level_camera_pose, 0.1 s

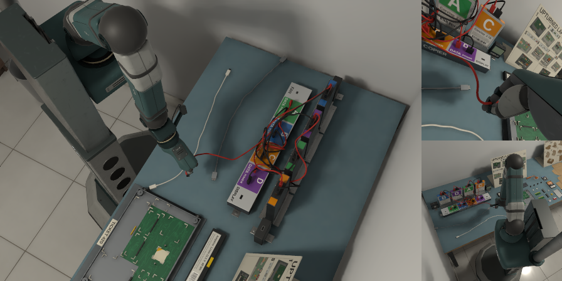R -166 1341 583, -3 99 11, 58 11 -81, 0, tips 9 46 123, 20 41 122, 6 45 62. Base. Camera 1431, -7 89 45, 100 7 0
R458835396497599511558511419000t500500500i500500500m500500500 B500500500

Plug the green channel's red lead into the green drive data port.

Rt506508498i500496498
